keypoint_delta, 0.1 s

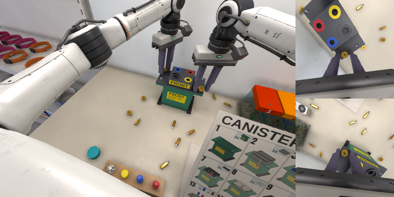R 215 353 369, 0 100 0, -100 0 4, 34. L 79 352 492, 0 100 0, -76 0 -65, 35. Base. Head 23 49. Camera 510, 0 75 66, 100 0 0

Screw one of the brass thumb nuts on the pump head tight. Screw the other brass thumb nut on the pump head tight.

R500500500500500509500500491 L499500500521500485481500514 B500500500
